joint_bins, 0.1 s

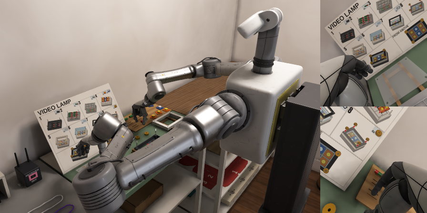R joints 67 37 -69 88 -138 71 -111, 676 -60 67, -1 -1 -100, 100 -1 -1, 18, tips 15 26 134, 16 75 135, 7 47 77, -11 43 71. L joints 24 79 -44 134 34 -64 69, 537 350 124, 0 0 -100, -100 0 0, 104, tips 8 17 129, 25 -119 131, 6 -119 132, -11 -120 128. Torso joints 795. Base. Camera -246 914 830, 56 -70 -45, -78 -63 1

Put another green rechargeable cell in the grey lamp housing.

129 130 130 108 138 115 108 46 128 128 128 128 128 128 128 128 128 128 128 128 129 129 128 129 129 128 128 255 128 128 128 128 128 128 128 128 128 128 128 128 126 128 128 128
